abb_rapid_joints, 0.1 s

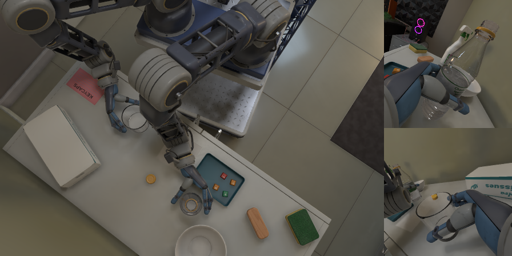R joints 38 59 2 140 106 75 -123, 540 -123 61, 12 92 -38, 99 -13 0, 81, tips 13 -10 103, 18 89 104, 3 90 105, -11 90 102. L joints -26 61 -10 121 63 -75 89, 722 153 84, 98 10 -17, 10 -99 0, 81, tips 13 10 103, 18 -89 104, 3 -89 105, -11 -90 102. Torso joints 540. Camera 688 136 1025, -19 -7 -98, -38 92 1
T_ROB_R: MoveAbsJ [37.5,58.6,1.8,140.1,105.6,75.2,-123.3], vmax, fine, tool0;
T_ROB_R: g_MoveTo 80.6;
T_ROB_R: Set_thumb [12.5,-10.4,103.3];
T_ROB_R: Set_index [17.8,89.0,104.3];
T_ROB_R: Set_middle [3.3,89.6,105.3];
T_ROB_R: Set_ring [-10.5,89.9,102.2];
T_ROB_L: MoveAbsJ [-25.8,61.1,-9.6,120.9,63.3,-75.2,89.2], vmax, fine, tool0;
T_ROB_L: g_MoveTo 80.6;
T_ROB_L: Set_thumb [12.6,10.3,103.3];
T_ROB_L: Set_index [17.7,-89.0,104.3];
T_ROB_L: Set_middle [3.4,-89.5,105.3];
T_ROB_L: Set_ring [-10.6,-90.1,102.1];
Set_torso [539.8];

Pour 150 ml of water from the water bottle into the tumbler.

T_ROB_R: MoveAbsJ [36.4,60.2,2.7,140.2,107.8,75.3,-125.0], vmax, fine, tool0;
T_ROB_L: MoveAbsJ [-25.4,61.5,-9.8,119.4,63.0,-74.4,88.3], vmax, fine, tool0;
